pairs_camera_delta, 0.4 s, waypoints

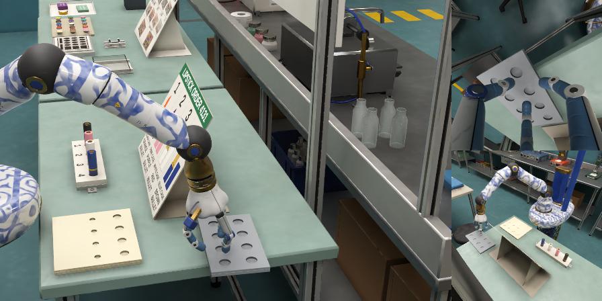R -22 201 1519, 17 86 49, -64 -28 72, 47, tips 0 -31 147, 28 16 147, -27 16 147. Base. Camera 883, 0 -90 -43

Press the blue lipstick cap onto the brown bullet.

position x=+0 y=+22 z=+10 rotation rx=-0.4 ry=+0.0 rz=+0.1 grip=-1 thumb thumb_x=+0 thumb_y=+1 thumb_z=+0 index index_x=-1 index_y=+0 index_z=-1 middle middle_x=-1 middle_y=+0 middle_z=-1
